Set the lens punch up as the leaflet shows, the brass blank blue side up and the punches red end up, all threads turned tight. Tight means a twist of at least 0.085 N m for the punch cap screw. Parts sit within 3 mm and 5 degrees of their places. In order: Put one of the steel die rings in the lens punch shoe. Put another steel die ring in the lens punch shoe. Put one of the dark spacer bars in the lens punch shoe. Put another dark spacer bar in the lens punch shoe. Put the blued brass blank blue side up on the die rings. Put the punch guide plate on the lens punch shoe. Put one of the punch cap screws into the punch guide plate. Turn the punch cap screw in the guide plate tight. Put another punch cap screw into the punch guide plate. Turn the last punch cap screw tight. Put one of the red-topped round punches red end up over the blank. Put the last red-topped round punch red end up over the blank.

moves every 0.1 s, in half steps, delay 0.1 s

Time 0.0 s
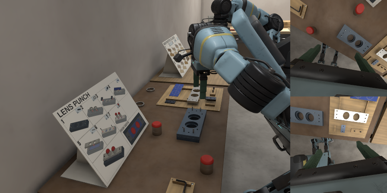C524 R588569526500600499501501600110e657543545 L546586444500600499501501600110e563554374

hold
L499500487501500502500
L497498464500500504500
L495496438500500507500
L493494414500500512500
L492494400501500513500e497516402
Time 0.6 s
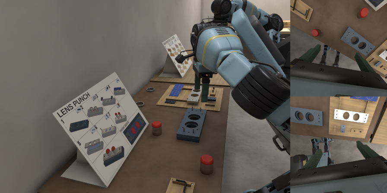C524 R588569526500600499501501600110e657543545 L545585434495600499501501600110e563554366

L490494394500500512500
L489494392500500512500
L492494393499500514500
L492494393499500514500
L492494393500500512500
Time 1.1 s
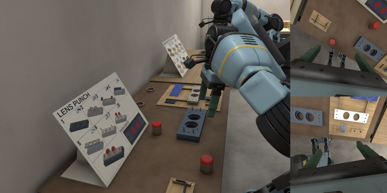C524 R588569526500600499501501600110e657543546 L543584405482598500501500600110e565558338

L490494394500500512500e542522410
L490494394498500513500e548522413
L491492396498500513500
L493492402500500512500
L492496421499500510500
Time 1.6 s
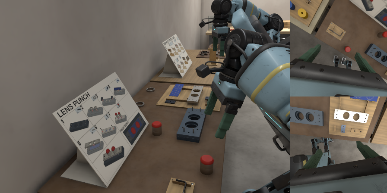C524 R588569526500600499501501600110e657543545 L541582376470595501502500600110e577565314

L496496446500500507500
L497498472
L498500489
hold
hold
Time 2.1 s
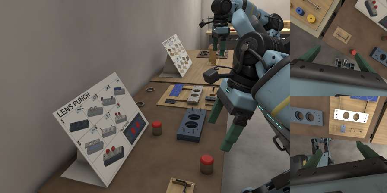C524 R588569526500600499501501600110e657543545 L540582365466594501502500600110e583570305

B501499500
B508494500
B517486500
B524481500
B525481500
B518486500
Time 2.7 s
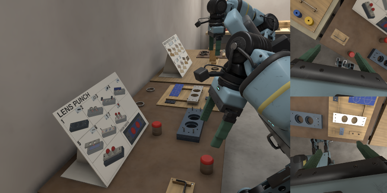C524 R582569531500600499501501600110e651543551 L534582371466594501502500600110e577570310

hold
L509498495501500502500
hold
hold
hold
